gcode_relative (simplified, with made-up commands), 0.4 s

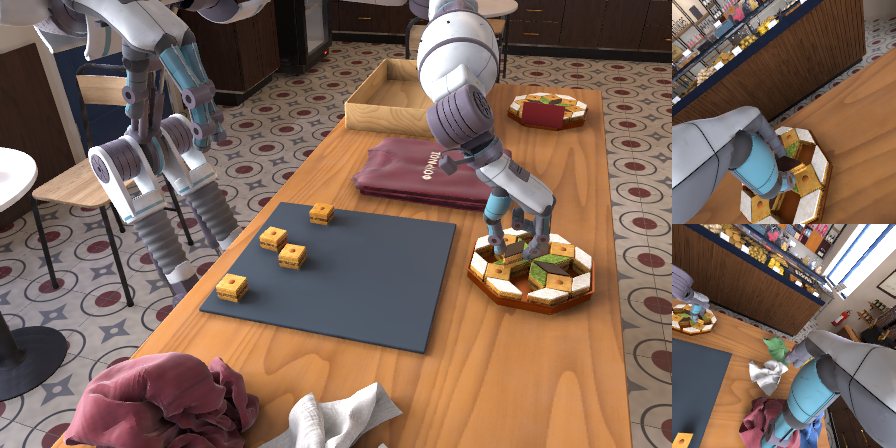R 573 -391 407, 0 0 -100, 100 0 0, 119, tips 21 -14 152, 30 130 154, 6 130 155. L 867 42 77, 0 1 -100, -96 -29 0, 12, tips 22 -35 153, 23 -80 155, 9 -55 82. Base. Camera 1122 -764 652, -53 65 -54, 79 61 -5

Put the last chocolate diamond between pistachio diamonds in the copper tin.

T2 G91 G1 X10.8 Y3.0 Z-3.6 A0.0 B0.1 C-1.1 S0.0
